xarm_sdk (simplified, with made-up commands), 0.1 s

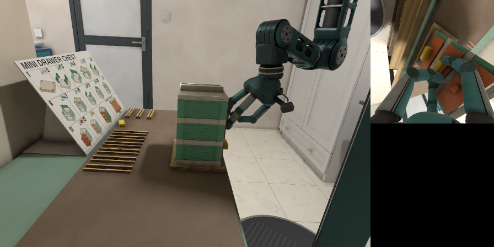R 205 255 123, 43 35 -83, 67 50 55, 37, tips 0 17 126, 28 16 155, -28 16 155. Base. Camera -42 783 345, 57 -73 -38, -77 -63 5
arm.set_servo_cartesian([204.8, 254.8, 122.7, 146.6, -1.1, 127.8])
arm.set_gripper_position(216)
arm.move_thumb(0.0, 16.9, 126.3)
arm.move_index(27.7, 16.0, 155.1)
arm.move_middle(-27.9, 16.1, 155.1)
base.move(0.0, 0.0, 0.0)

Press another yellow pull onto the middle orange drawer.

arm.set_servo_cartesian([204.8, 254.8, 120.6, 146.5, -1.2, 127.8])
arm.set_gripper_position(130)
arm.move_thumb(0.0, 16.7, 125.6)
arm.move_index(16.8, 9.6, 151.9)
arm.move_middle(-17.8, 10.4, 152.2)
